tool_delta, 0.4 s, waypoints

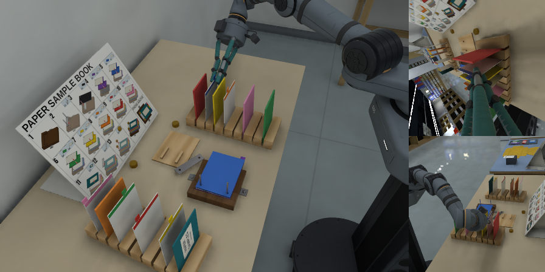R 39 686 935, -32 62 -72, -23 68 69, 13. Base. Camera 832, 0 72 70, 100 0 0

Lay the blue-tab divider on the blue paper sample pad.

R498499500501498498500 B500500500
